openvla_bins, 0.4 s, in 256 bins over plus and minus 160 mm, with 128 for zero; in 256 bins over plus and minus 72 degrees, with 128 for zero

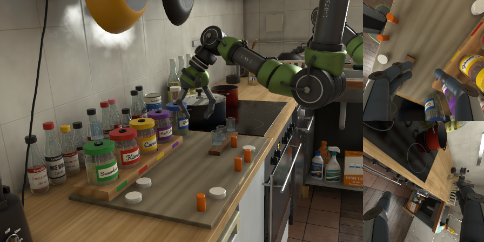R 515 -236 1507, -20 44 88, -26 -89 38, 126, tips 0 -75 146, 12 74 147, -12 74 147. L 49 -23 1131, 7 96 28, -100 7 2, 44, tips 0 31 146, 12 -30 146, -12 -30 146. Base. Camera 460, -6 -96 -28

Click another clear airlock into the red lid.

128 128 128 128 128 128 255 128 128 128 128 128 128 128 128 128 162 141 154 129 132 130 90 128 128 128 128 128 128 128 128 128 128 128 128
